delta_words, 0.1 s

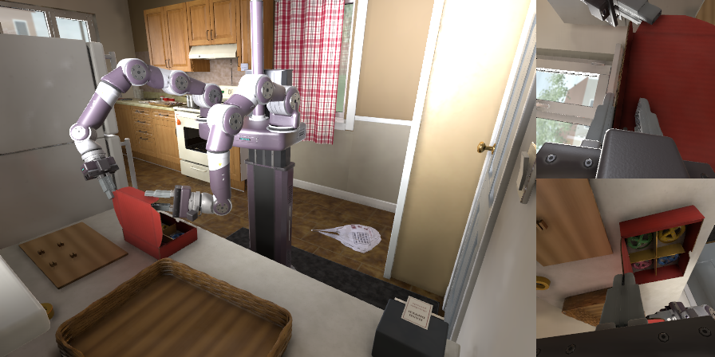R -521 394 873, 41 86 -29, 59 -1 81, 1. L -366 376 799, -96 -16 -23, -12 98 -17, 30. Base. Camera 566, 0 36 93, 100 -1 0

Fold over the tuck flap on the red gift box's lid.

R right 1 away 1 tipright 1 open 2 L up 1 away 1 tipaway 2 tipright 2 open 6 B500500500
